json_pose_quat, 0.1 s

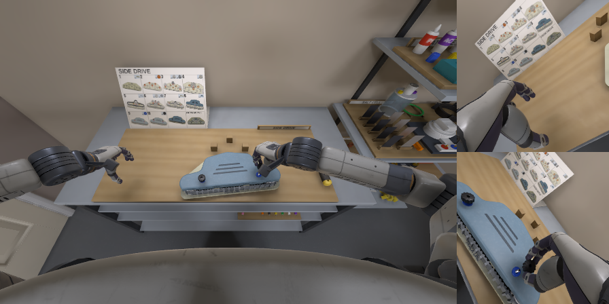R 442 -122 142, 0 1 -100, 88 48 0, 20, tips 15 27 125, 25 62 126, 6 62 125, -10 43 56, -22 41 51. L 421 371 154, 0 0 -100, -100 1 0, 77, tips 15 -1 124, 23 -92 126, 6 -93 125, -10 -40 66, -22 -39 60. Base. Head 0 54. Camera 123 0 674, 58 0 -81, 0 -100 0
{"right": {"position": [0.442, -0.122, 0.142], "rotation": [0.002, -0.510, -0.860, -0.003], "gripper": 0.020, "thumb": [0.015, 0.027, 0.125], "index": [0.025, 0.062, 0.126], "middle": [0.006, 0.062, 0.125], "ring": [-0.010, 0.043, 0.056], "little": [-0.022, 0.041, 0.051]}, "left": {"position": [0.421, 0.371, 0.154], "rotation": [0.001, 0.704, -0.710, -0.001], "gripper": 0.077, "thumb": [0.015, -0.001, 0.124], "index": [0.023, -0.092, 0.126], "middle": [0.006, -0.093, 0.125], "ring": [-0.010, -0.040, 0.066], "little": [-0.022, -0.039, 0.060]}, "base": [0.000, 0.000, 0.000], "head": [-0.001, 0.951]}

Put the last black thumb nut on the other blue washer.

{"right": {"rotation": [0.002, -0.511, -0.860, -0.003], "gripper": 0.005, "thumb": [0.018, 0.045, 0.120], "index": [0.023, 0.050, 0.122], "middle": [0.006, 0.055, 0.122], "ring": [-0.011, 0.043, 0.056], "little": [-0.021, 0.041, 0.051]}, "left": {"ring": [-0.010, -0.040, 0.065], "little": [-0.021, -0.039, 0.059]}, "head": [-0.003, 0.950]}
